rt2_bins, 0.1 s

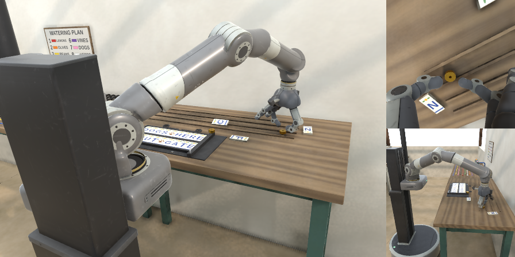R 734 -272 888, 4 6 -100, 50 86 7, 32, tips 0 -29 158, 30 125 157, 0 27 161, -30 122 160. Base. Camera -440 -504 1382, 80 46 -38, 47 -88 -6

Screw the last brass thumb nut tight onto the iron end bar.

0 128 128 124 128 128 128 201 128 128 128 128 128 128 128 128 128 128 128 128 128 128 128
